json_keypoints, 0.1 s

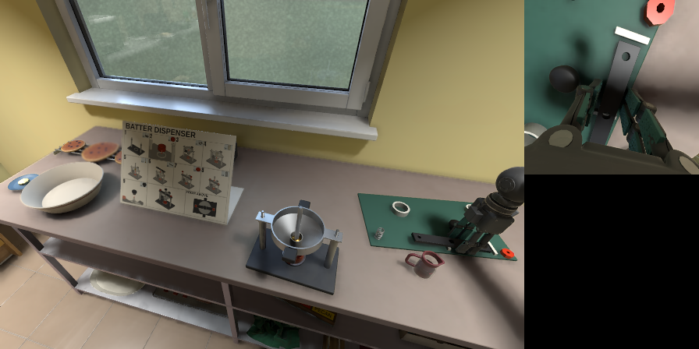R 766 -391 34, -3 9 -100, -98 -22 1, 42. Base. Camera 131 28 664, 73 26 -63, 34 -94 0
{"arm": {"points": [769.2, -401.5, 153.7, 795.9, -384.2, 33.9, 735.4, -398.0, 34.5]}, "base": [0.0, 0.0, 0.000]}

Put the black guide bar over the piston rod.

{"arm": {"points": [769.4, -402.1, 153.1, 776.7, -389.3, 33.5, 755.2, -394.2, 33.7]}}
